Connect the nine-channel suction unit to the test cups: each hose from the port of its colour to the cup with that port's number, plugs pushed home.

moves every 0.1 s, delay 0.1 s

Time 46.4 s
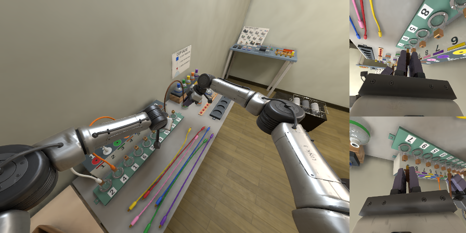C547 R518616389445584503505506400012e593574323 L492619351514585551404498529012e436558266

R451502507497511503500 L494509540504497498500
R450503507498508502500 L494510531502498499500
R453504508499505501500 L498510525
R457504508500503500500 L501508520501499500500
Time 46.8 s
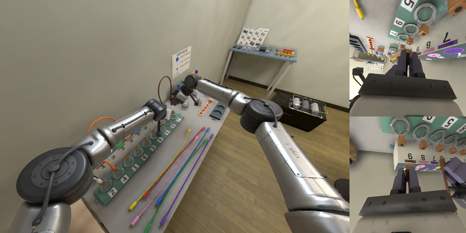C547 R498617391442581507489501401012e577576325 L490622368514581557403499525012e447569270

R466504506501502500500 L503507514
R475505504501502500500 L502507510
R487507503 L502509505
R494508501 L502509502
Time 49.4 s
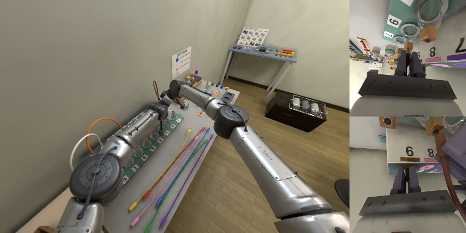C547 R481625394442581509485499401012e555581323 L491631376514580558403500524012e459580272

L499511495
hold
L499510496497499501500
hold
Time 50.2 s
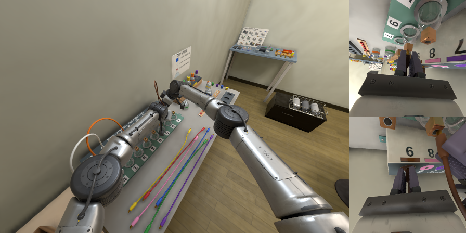C547 R481625394442581509485499401012e555582323 L491631376514580558403499524012e459581272

R502514495 L499517494496500501500
R502512496499500498500 L499516494
L500511495
R501508497499500499500 L500509496499500501500
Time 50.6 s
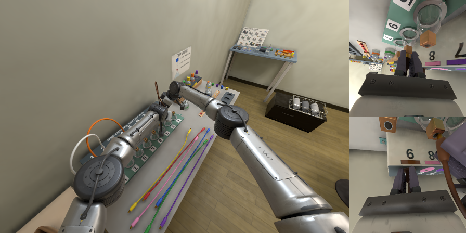C547 R481626394443581509485500401012e556582323 L491633376514581557403499524012e460582272

R501505498500500500500 L500505497
R500502499500500501500 L500501498500500500500
R500499500 L500498499
R500498500 L500497500501500500500
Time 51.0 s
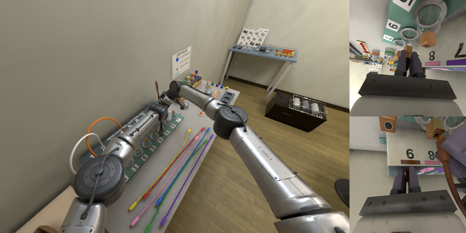C547 R481626394442581509485500401012e555582323 L490633376514581557403499524012e460582272

R500498500500500501500
hold
hold
hold
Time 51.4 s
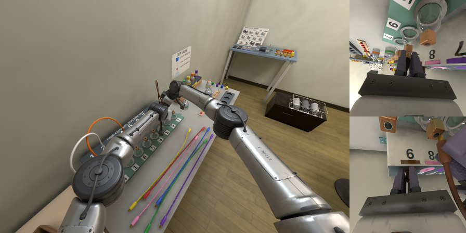C547 R481626394442581509485500401012e554582323 L491632376514580558403499524012e460581272

hold
L501500502502500500500
L501501504504500499500
hold
L500501501502500500500
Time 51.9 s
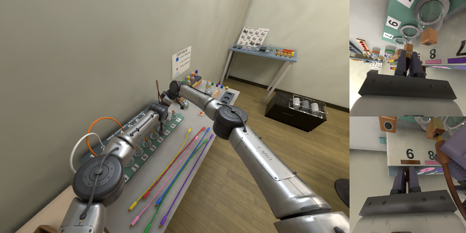C547 R481626394442581509485500401012e554582323 L491632377514578560403499524012e460582272

L500502501
L499503500500500500500
L500504500
L500505499
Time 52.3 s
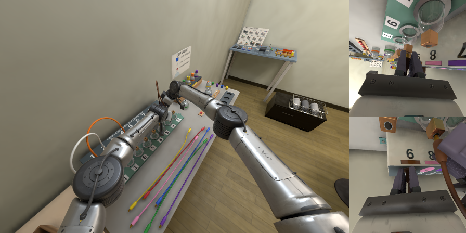C547 R481626394442581509485500401012e554582323 L491633377514577562403498524012e460582272

L500506499499500500500
L500507499
L499506499
hold
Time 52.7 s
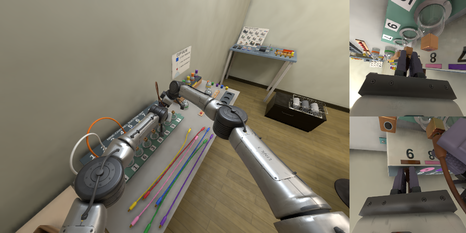C547 R481626394442581509485500401012e554582323 L491634377514578561403499524012e460583272

hold
hold
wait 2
L500502499
L500500500500499501510
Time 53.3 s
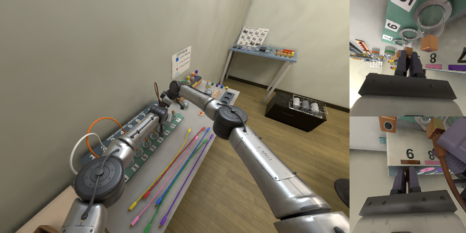C547 R481626394442581509485500401012e554582323 L491634377514577562403499524012e460583272

L500500500500499500506
hold
hold
hold
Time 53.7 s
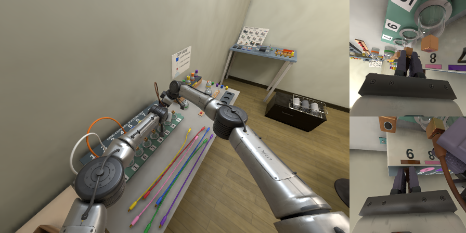C547 R481626394442581509485500401012e554582323 L491634377514577562403499523013e460583272

hold
hold
hold
L499497501497500501500
L499496501494500501500
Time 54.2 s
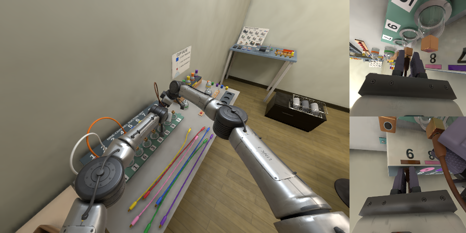C547 R481626394442581509485500401012e554582323 L491634377514578561403499523018e460583272

L501496500
hold
L498498500500500500500
hold
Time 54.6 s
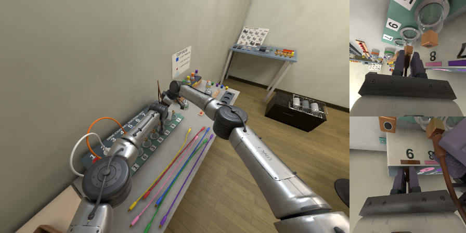C547 R481626394442581509485500401012e554582323 L491633377513581557403500523018e464583272

L500500501500500500482
hold
hold
hold
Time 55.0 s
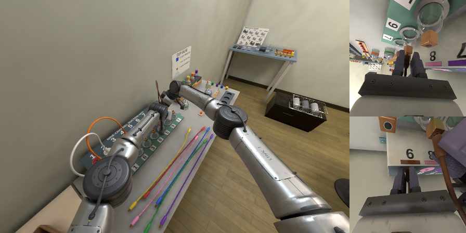C547 R481626394442581509485500401012e554582323 L491633377514581557403500523018e465583272

hold
hold
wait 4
L499499501
hold
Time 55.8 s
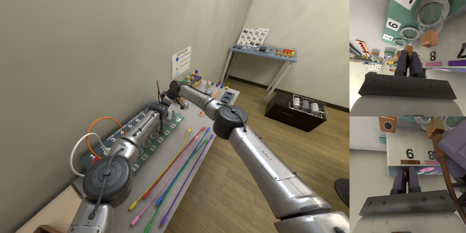C547 R481626394442581509485500401012e554582323 L491633377514581557403500523012e465583272

hold
L499504499499500500500
L498508498498500501500
L498511497
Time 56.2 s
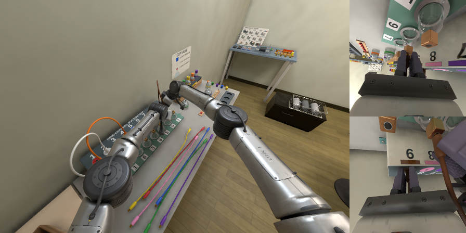C547 R481626394442581509485500401012e554582323 L491634377514581557403500524012e465584272

L498512496498500501500
L498510497
L498508497
R500498500 L499504499499500501500
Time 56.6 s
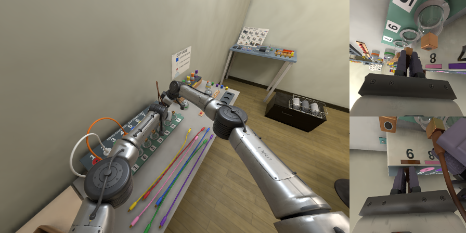C547 R481626394442581509485500401012e554582323 L491634377514581557403500524012e465584272

L499499500500500500500
L499498501
hold
hold
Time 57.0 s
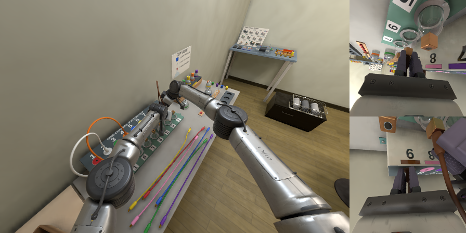C547 R481626394442581509485500401012e554582323 L491634377514581556403500524012e466584272

R500499500500500501511 L499499501501499500511
R500500500 L499501501
hold
hold
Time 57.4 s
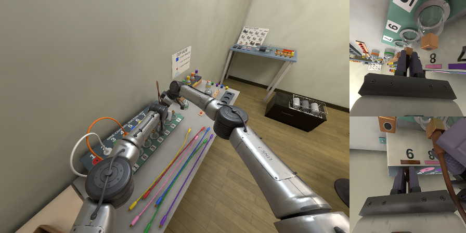C547 R481626394441580509484500401012e555582323 L491634377514581557403500523013e466584272

R500501500
hold
hold
hold
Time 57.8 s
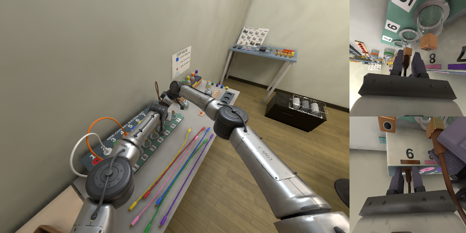C547 R481626394441580509485500401023e555582323 L491635377514581557403500523023e466585272

hold
hold
L500500499
hold
L500500500
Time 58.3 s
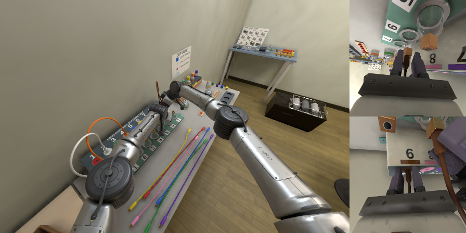C547 R481626394441580509485500401023e555582323 L491635377514581557403500523023e465585272

hold
hold
hold
hold
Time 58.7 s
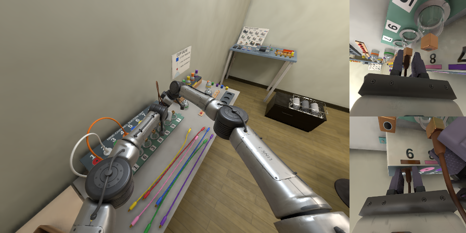C547 R481626394441580509485500401023e555582323 L491635377514581557403500523023e465585272

hold
R508495499500500499500 L498495493e478486501
R517489497500499498500 L496489485499501501500e462477501
R529484495502497495500e538483504 L493486481496501502500
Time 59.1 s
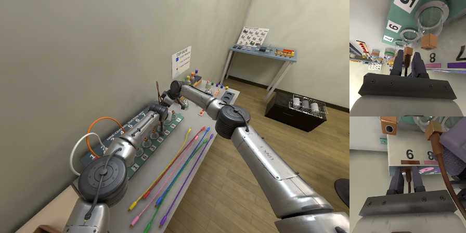C547 R483625394442581509485500401023e557582324 L490633375514581557403500523023e462583272

R538483492503495492500 L496485482493501503500
R543485489505493488500 L500488484491502504500
R541489486506491486500 L504491486490502504500
R534494483506491485500 L508495489490502504500
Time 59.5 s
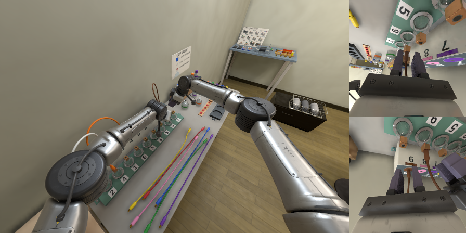C547 R499618390453588510493508401023e574574325 L489628368511587548403498526023e452574271

R528498480506491484500 L511497491491502504500
R525500479506491484500e522483496 L513500492491502504500
R524500480506491484500 L513500492491502504500
R524500480506491484500 L514500492491502505500
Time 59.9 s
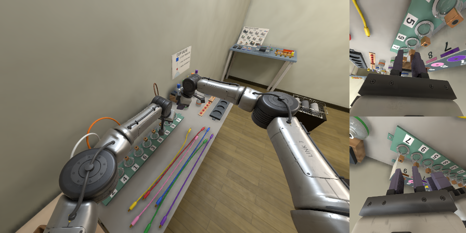C547 R511617382472595514509518402023e586568324 L494627364507593536404496529023e459573272

R524501481506491484504 L513500490491501505504
R524502481506491485500 L511502484490501505500
R523504482506491485500 L508503476489502505500
R522508483505491485500e510490496 L504505466487503506500
